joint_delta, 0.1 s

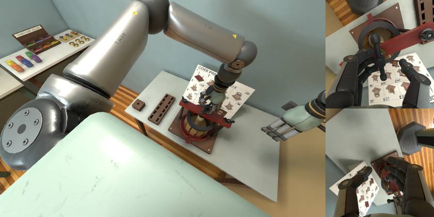R joints 126 45 -125 111 -73 20 -7, 501 -271 370, -1 1 -100, -93 38 1, 36, tips 0 -27 145, 23 26 147, 0 26 146, -23 26 146. L joints 107 8 -112 92 -69 16 55, 519 -4 303, 0 -1 -100, 49 87 -1, 58, tips 0 57 145, 23 -17 148, 0 -19 147, -23 -9 147. Torso joints 848. Base. Camera 115 34 801, 45 28 -85, 52 -85 0

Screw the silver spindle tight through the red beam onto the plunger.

R501499501500499501501499t500500500m500500500r500501500 L525493467509534520324494t500491500i500506498m500503499r500505499 B500500500
